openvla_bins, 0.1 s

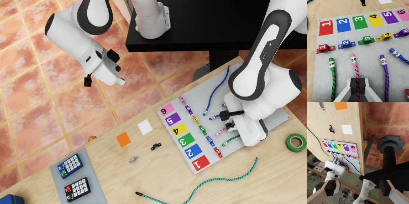R -123 -99 968, 67 49 56, -24 -57 78, 80. L 276 87 980, -50 54 68, -25 -84 49, 5. Camera 1793, -21 -45 -87

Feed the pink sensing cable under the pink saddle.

128 128 128 128 128 128 255 127 126 124 128 128 128 0
